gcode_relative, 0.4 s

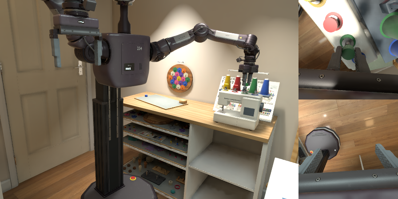R 399 -433 1201, 0 0 -100, 0 -100 0, 110. L 491 636 1037, 1 0 -100, 48 88 0, 25. Base. Camera 959 -711 1251, -68 69 -25, 71 71 3

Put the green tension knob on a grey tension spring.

T1 G91 G1 X0.5 Y-0.5 Z-0.4
T2 G91 G1 X0.2 Y-2.0 Z-4.0 A0.0 B0.0 C0.0 S22.6
